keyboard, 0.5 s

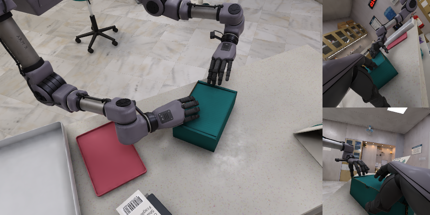R 36 649 564, 48 62 62, 81 -59 -3, 70, tips 15 4 124, 24 89 126, 5 89 125, -15 90 121, -36 86 110. L 172 661 718, -11 89 -44, 44 44 78, 96, tips 15 12 123, 25 -100 126, 5 -105 126, -16 -107 122, -40 -102 103. Base. Camera 1487, -5 75 66, 100 6 0

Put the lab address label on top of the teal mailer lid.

R> a31 r50 s33 i3 j6 x30 thumb 0 16 0 index -1 -15 0 middle 0 -16 0 ring 1 -17 0 little 0 4 -1 L> d5 r60 w2 k2 q16 l13 x15 thumb 0 -10 1 index 1 -1 -3 middle 0 10 -1 ring 0 10 0 little 2 6 3
